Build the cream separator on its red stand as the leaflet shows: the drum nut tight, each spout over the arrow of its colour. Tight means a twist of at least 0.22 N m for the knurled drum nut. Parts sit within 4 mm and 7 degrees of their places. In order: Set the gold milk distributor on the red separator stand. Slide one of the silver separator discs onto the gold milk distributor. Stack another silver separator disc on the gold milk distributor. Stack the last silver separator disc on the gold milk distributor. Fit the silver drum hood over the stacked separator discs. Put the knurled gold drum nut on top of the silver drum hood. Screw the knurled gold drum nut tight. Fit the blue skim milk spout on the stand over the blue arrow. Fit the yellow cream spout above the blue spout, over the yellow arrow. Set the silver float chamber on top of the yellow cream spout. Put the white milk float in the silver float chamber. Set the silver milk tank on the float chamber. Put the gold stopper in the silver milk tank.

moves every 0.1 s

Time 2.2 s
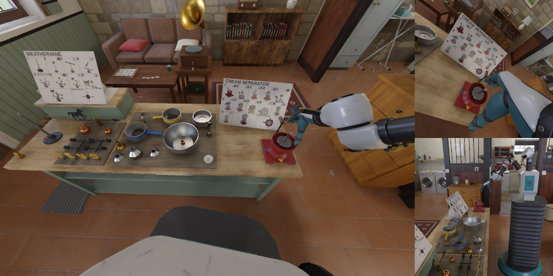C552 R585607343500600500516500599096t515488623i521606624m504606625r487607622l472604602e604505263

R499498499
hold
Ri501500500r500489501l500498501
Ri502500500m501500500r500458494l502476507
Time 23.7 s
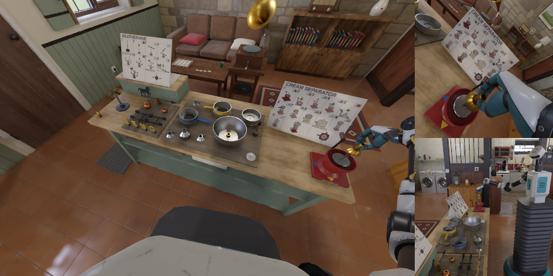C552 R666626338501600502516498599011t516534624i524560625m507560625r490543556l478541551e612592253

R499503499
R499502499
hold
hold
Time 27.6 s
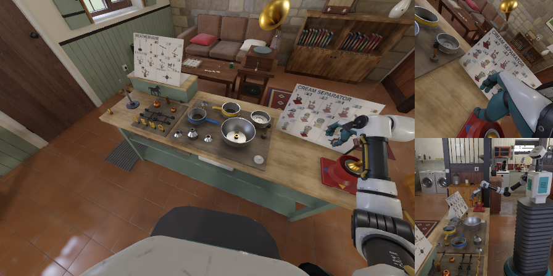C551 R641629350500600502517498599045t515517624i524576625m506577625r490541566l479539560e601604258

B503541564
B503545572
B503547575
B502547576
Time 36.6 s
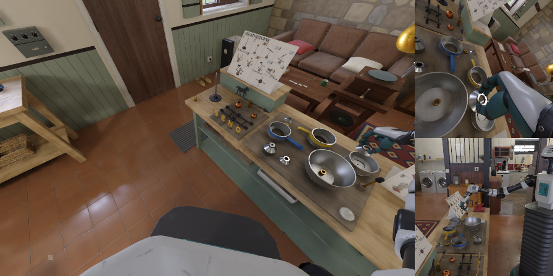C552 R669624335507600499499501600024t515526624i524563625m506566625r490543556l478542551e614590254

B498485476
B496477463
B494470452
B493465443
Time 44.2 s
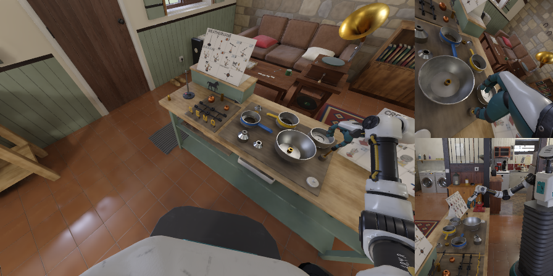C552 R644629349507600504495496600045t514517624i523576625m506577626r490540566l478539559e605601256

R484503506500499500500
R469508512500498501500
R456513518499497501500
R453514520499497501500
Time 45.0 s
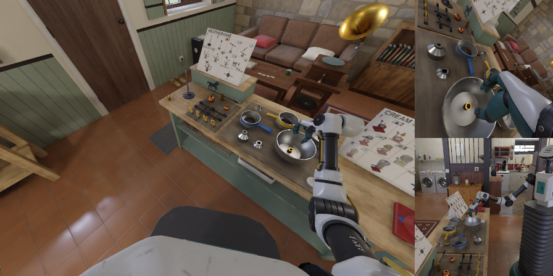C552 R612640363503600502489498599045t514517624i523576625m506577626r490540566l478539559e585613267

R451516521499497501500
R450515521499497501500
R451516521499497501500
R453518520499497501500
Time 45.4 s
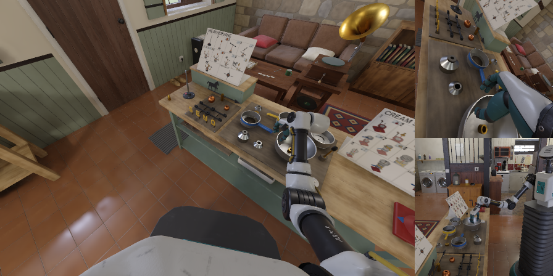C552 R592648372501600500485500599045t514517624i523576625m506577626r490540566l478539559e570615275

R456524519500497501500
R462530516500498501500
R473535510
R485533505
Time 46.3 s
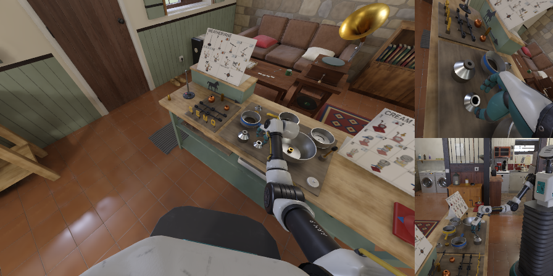C552 R578665378500600500482500598045t514517624i523576625m506577626r490540566l478539559e557616280

R499510501
R499520501
R499523500
R500517500
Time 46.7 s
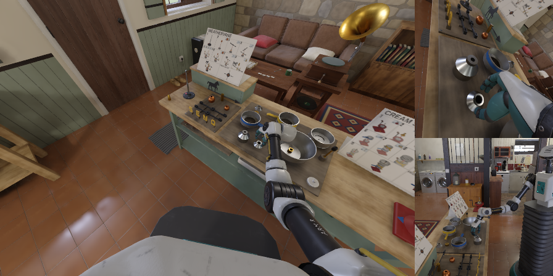C552 R579672378500600500482500598045t514517624i523576625m506577626r490540566l478539559e557615281

R499509499
R499502499
hold
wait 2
Rt501505500i500495500m500495500
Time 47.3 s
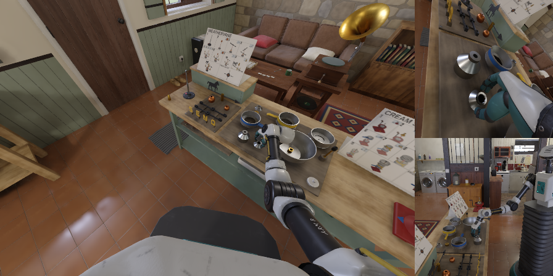C552 R579675378500600500482500598045t514517624i523576625m506577626r490540566l478539559e557614281

R499499499
Rt500505500i500495500m500495500
Rt500504500i500495500m500495500
Rt500504500i500496500m500495500
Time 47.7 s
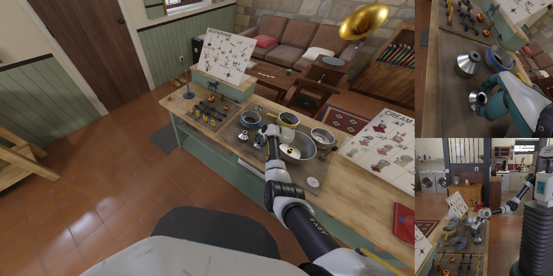C552 R579675378500600500482500598032t515522624i523569625m506570626r490540566l478539559e557614281

Rt500504500i500495500m500494500
Rt500499500i500495500m500500499
Ri500495500m500500499
Rt500505499i500499500m500497499
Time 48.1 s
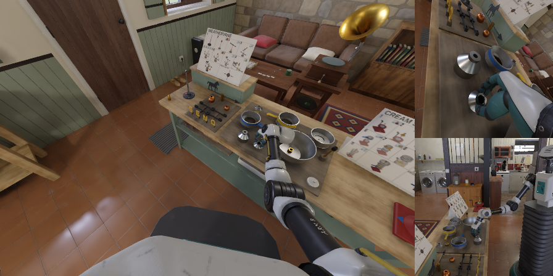C552 R579675378500600500482500598030t515522625i524564626m506568625r490540566l478539559e557614281

Rt501512498i500499499m500495499r500500498l501500499
Rt501511498m500495499r500500497l501500497
R499496499t501508498m500496499r500500497
R499482499t501509498i499497499m500495498r500500497l500500498
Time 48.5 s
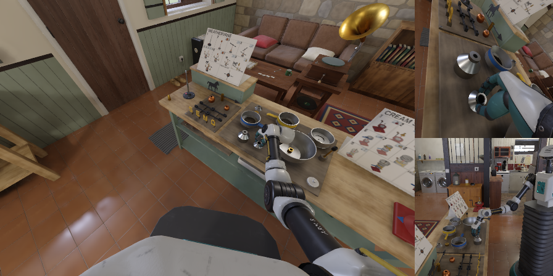C552 R579674378500600500482500598027t515525624i524566625m506567625r490540563l479539557e557614281

R500465499t501509498i499496499m500494498r500500497l500500498
R504450498i499495499r500500497l500501498
R510446494t501510498r500500497l501501498
R521448489t501511497i499494498m499494498r500501497l501501498
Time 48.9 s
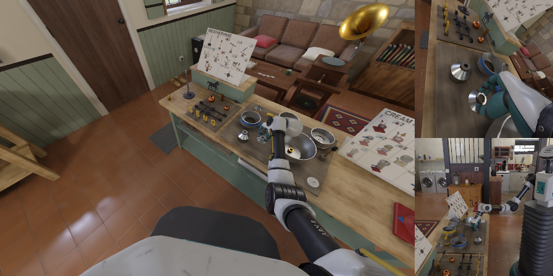C552 R581658377501600500482500598026t515525624i524565625m507566625r490540560l479540554e559615279

R531455484500501499500t501513497m499493498l500501498
R541466479500503499500r500501498l500500498
R545475477500503499500l500501498
R549479476500503499500
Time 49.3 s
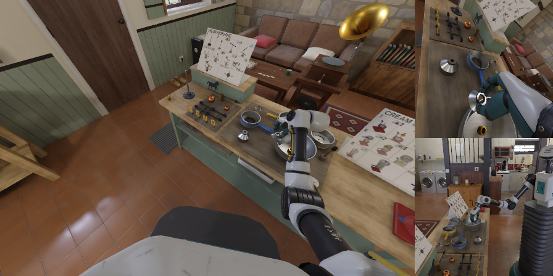C552 R596644370502600501485500599025t515526624i523565625m506566625r490541557l479541552e571615275

R549480476500503499500r499501499l500501499
R548480476500503499500
R547481475500503499500
R548481475500502499500
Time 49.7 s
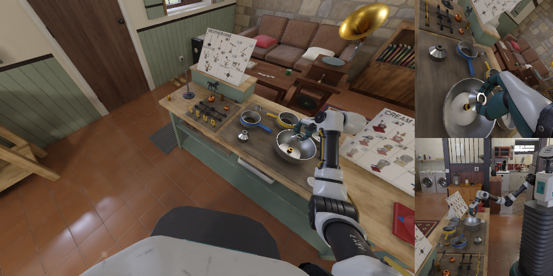C552 R616636360503600501489500599025t515526624i523565625m506566625r490542556l478542551e587611267

R548481475500502499500
R549480476500503499500
R548480476500503498500
R548480476500503498500
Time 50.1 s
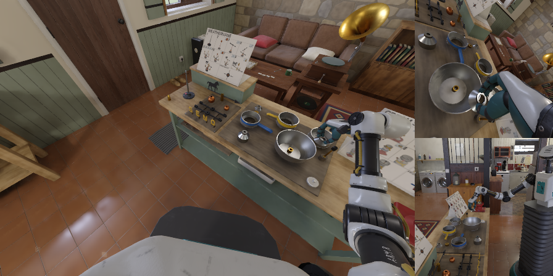C552 R637629351505600501493500600025t515526624i523565625m506566625r490542556l478542551e602603259

R548480475500503499500
R549481475500503499500t500512498r500501500
R548484475500503498500
R543495478
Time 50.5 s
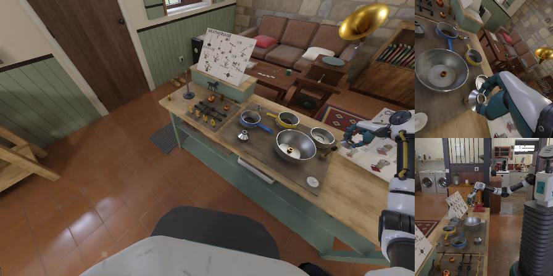C552 R657623341507600500497500600025t515525624i523565625m506566625r490542556l478542551e611594254

R536504481500502499500
R521506488
hold
R499498499
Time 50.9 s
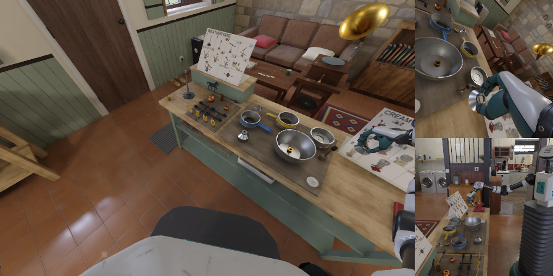C552 R667625336507600500499500600025t515525625i523565625m506566625r490543556l478542551e613590254

hold
hold
B500497496
B501490484
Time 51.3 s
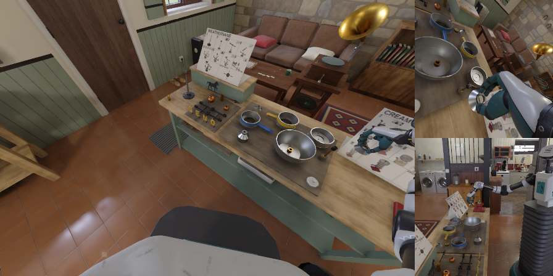C552 R668624336508600500499500600025t515525625i523565625m506566625r490543556l478542551e614590254

B502479468
B503468452
B503460441
B503455435
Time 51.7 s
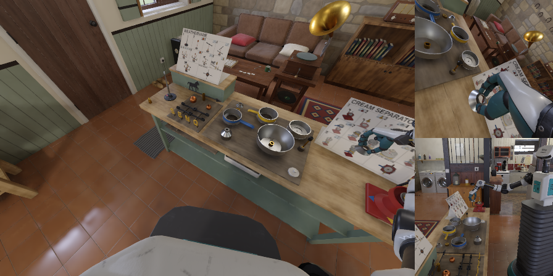C552 R669624336508600500499500600025t515525625i523565625m506566625r490543556l478542551e615590253

B503455434
B503458437
B502464446
B502473460
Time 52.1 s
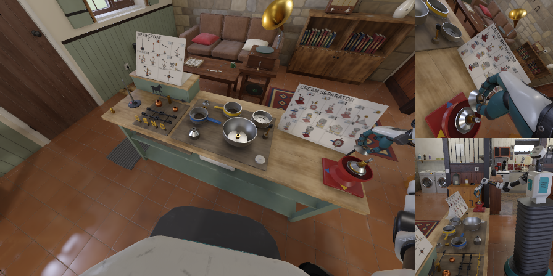C552 R667625336507600500499500600025t515525625i523565625m506566625r490543556l478542551e612590253

B501485477
hold
hold
hold
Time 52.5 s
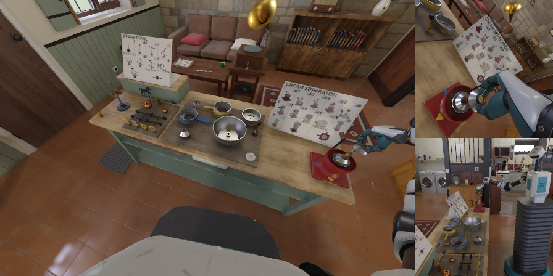C551 R666624337508600500499500600025t515525625i523565625m506566625r490543556l478542551e613590253

Rt501512497m500493497
hold
hold
hold
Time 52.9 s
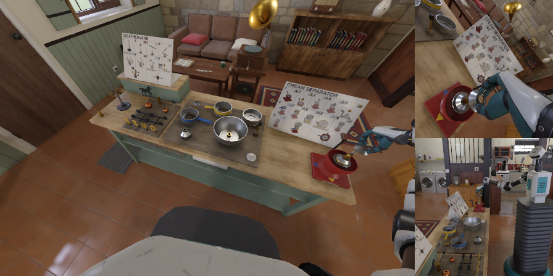C552 R668625336507600500499500600025t515525624i523565625m506566625r490543556l478542551e613590254

hold
hold
hold
R496506501502500498500
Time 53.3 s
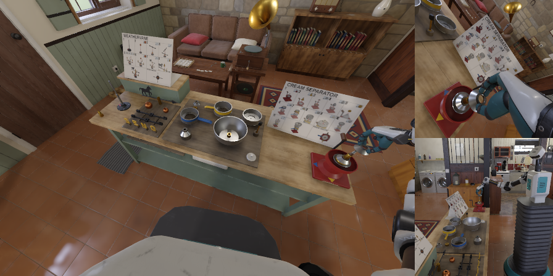C552 R667624336507600500499500600025t515525624i523565625m506566625r490543556l478542551e614590254

R494515503505500496500
R494522502
R497524500
R499524499
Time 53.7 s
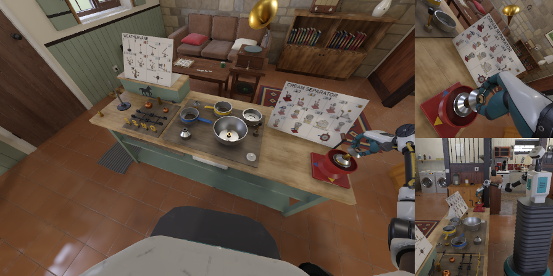C551 R666633338511599504499496600025t515525624i523565625m506566625r490543556l478542551e612594251

R499522499
R499518499
R498516499
R498512499
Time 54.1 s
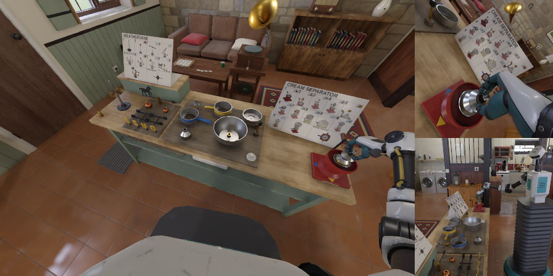C552 R666642337511599504499496600025t515525624i523565625m506566625r490543556l478542551e610597252

R498510499
R498508499
R498506499
hold
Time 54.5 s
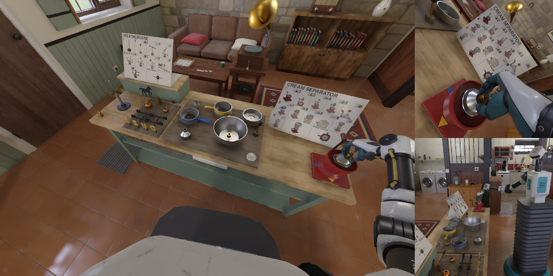C552 R666646337511599504499496600025t515525624i523565625m506566625r490543556l478542551e609598253

R499499499
hold
hold
R498498499
Rt500506499i500498500m500496499
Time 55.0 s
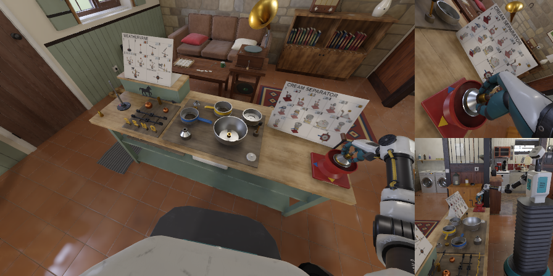C552 R666647338511599504499496600025t515525624i523565625m506566625r490543556l478542551e609598253

R498497499t500501500i500500501m500499500
Rt500498500i500502500m500502500
R499497499t500496500i500504500m500504500
R499491499t500492500i500509500m500510500r500499502l500499501
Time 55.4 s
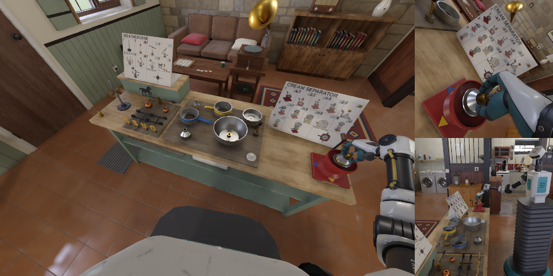C552 R666646337511599504499496600032t515522625i524569625m506569625r490543556l478542551e609598253

R498480499i500508500r500499504l501497503
R498468499t500497500l500499504
R498460499i500502500r500499506l500499503
R497462500500503500500l500501504
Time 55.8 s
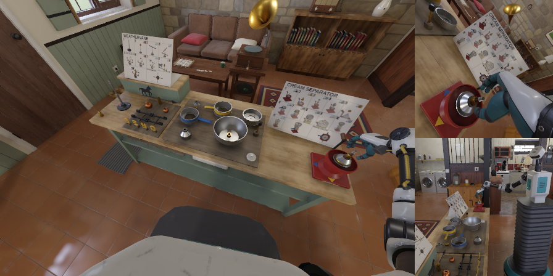C552 R666634338511599504499496600044t514517625i524575625m506576625r490541562l478540555e611595251

R494473503500507500500i500501500r500499505l501499504
R493485504500508500500r500500502
R495493502500505500500r500500501l500499502
Rm501500500l500500501
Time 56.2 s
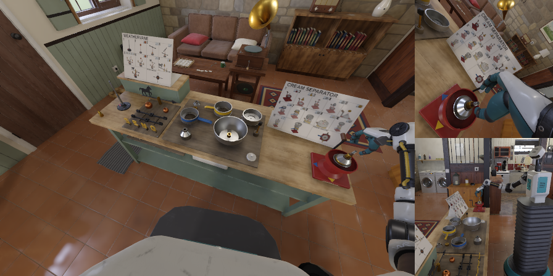C552 R665629339511599503508496600044t514517625i524576625m506577625r490540566l478539559e612595250

R499499499
hold
hold
B503503505
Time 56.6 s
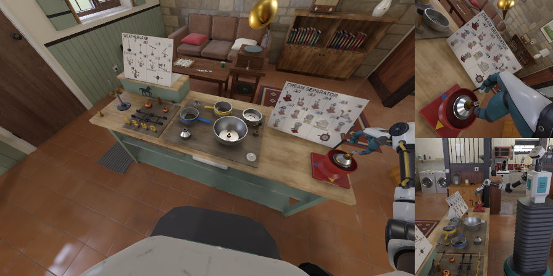C551 R665629339511599503508496600044t514517625i524576625m507576625r490540566l479539559e612595250

B509508513
B516514522
B523520531
B529526539
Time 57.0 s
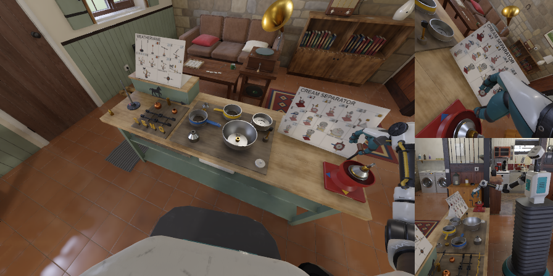C551 R664629340511599504507496600044t514517625i524576625m507577625r490540566l479539559e612595248

B534532547
B538536554
R498498499 B542539560
B545542564
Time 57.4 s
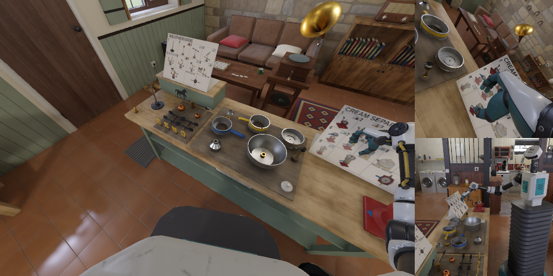C551 R664629339511599503507496600044t514517625i524576625m507577625r490540566l479539559e613595245

B546545566
B547546567
B548546568
B546544567
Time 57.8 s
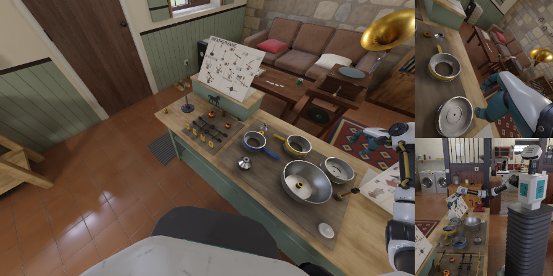C552 R664629339511599503507496600044t514517625i524576625m507577625r490540566l479539559e614595243

B545543565
B543541561
B540537555
B534532549
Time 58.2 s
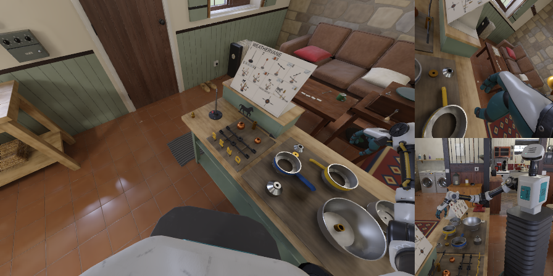C552 R665629338511599503507496600044t514517625i524576625m507577625r490540566l479539559e614595244

B529528542
B524522534
B518516525
B512510516
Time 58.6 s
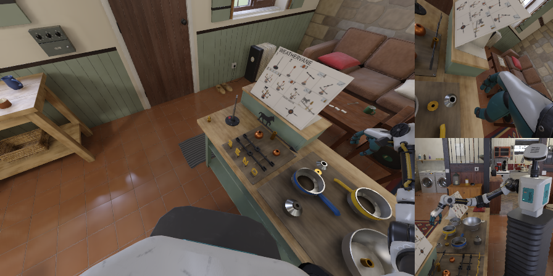C552 R665629338511599503507496600044t514517625i524576625m507577625r490540566l479539559e614595246

hold
hold
hold
hold
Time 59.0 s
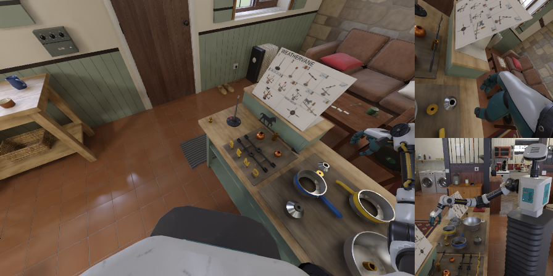C551 R665629338511599503508496600044t514517625i524576625m507577625r490540566l479539559e612595250

hold
hold
hold
hold
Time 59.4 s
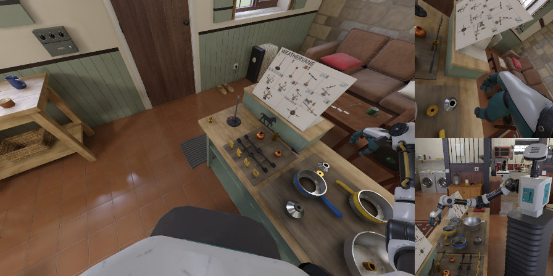C552 R664629339511599503507496600044t514517625i524576625m507577625r490540566l479539559e612595250

hold
hold
hold
R497512500500503501500
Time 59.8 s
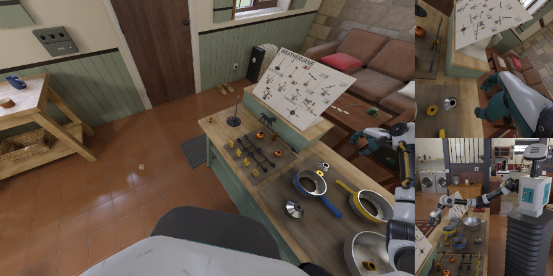C552 R665629339511599503508496600044t514517625i524576625m507577625r490540566l479539559e612595250

R496528501499506503500
R494542502499509504500
R494546503499510504500
R494548502500511504500
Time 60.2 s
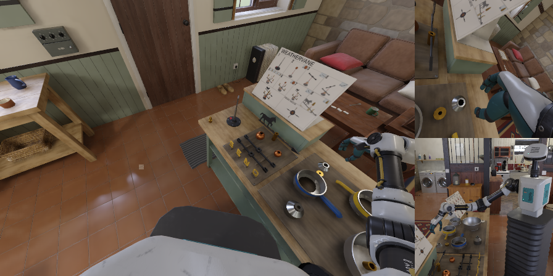C552 R663647340505600500520498598044t514517625i524576625m507577625r490540566l479539559e607601253

R494548502500511504500
R494543501500510503500
R495535501500508503500
R497519500
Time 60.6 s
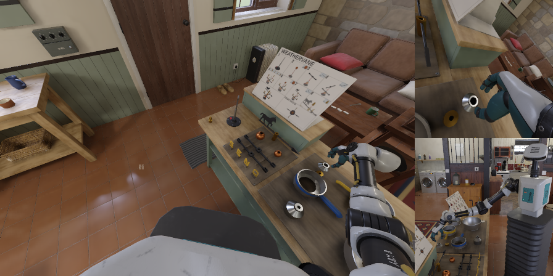C552 R661664340500600500533500594044t514517625i524576625m507577625r490540566l479539559e601605258

R498505499
hold
hold
hold
hold
